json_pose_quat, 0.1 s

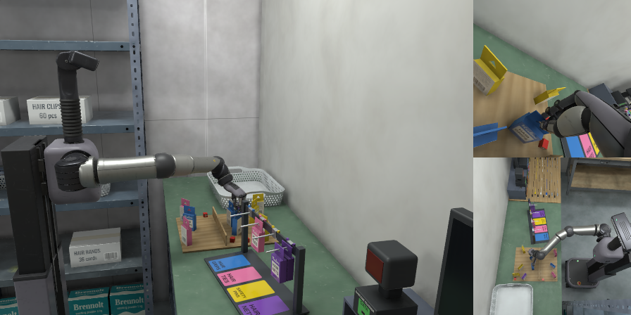R 650 -5 117, 0 1 -100, 76 -65 -1, 0, tips 13 32 105, 20 44 106, 5 45 106, -9 34 55. Base. Camera 324 -1436 721, 21 94 -26, 98 -21 1
{"arm": {"position": [0.650, -0.005, 0.117], "rotation": [0.004, -0.909, -0.416, 0.000], "gripper": 0.000, "thumb": [0.013, 0.032, 0.105], "index": [0.020, 0.044, 0.106], "middle": [0.005, 0.045, 0.106], "ring": [-0.009, 0.034, 0.055]}, "base": [0.000, 0.000, 0.000]}

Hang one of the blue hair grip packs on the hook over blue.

{"arm": {"position": [0.635, -0.034, 0.146], "rotation": [0.004, -0.889, -0.457, 0.001], "thumb": [0.014, 0.043, 0.101], "index": [0.019, 0.044, 0.104], "middle": [0.005, 0.041, 0.104], "ring": [-0.009, 0.034, 0.053]}}
